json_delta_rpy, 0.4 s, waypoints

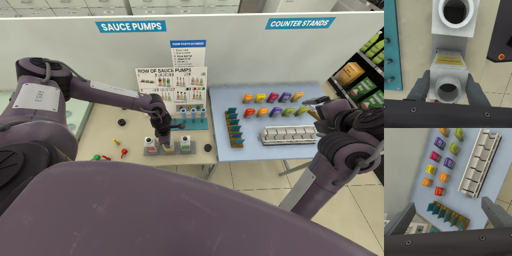R 494 -289 1191, 64 0 -77, -58 -65 -49, 110. L 378 244 889, 0 0 -100, -94 -35 0, 53. Base. Camera 119 22 1580, 47 15 -87, 31 -95 0

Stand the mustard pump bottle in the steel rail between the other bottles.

{"right": {"position": {"x": 0.0, "y": 0.0, "z": 0.3}}, "left": {"position": {"x": 0.1, "y": 0.1, "z": -6.9}, "grip": 0.69}, "base": {"forward": 0.1, "left": 0.1, "turn_left": 0.0}}
